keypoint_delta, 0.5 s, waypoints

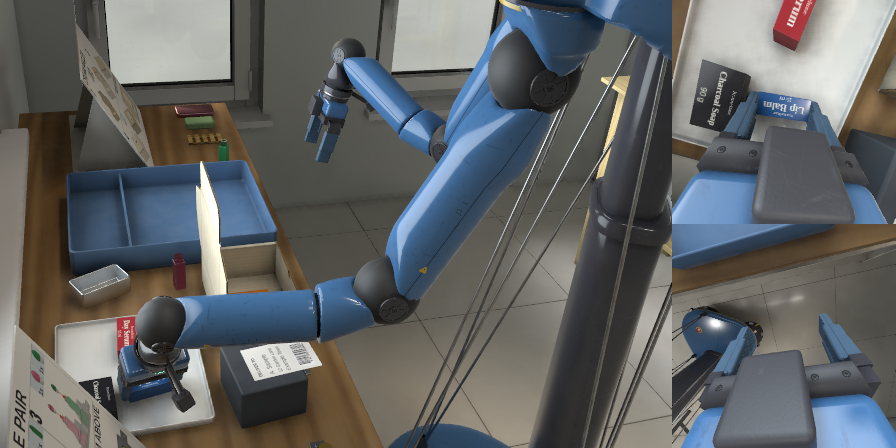R 8 784 1651, -25 97 -7, -27 0 96, 94. L -245 902 972, -22 88 41, 89 1 46, 69. Base. Camera 925, 3 51 86, 100 -7 0

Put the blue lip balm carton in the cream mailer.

R500500500 L503444499496499498506499504 B500500500
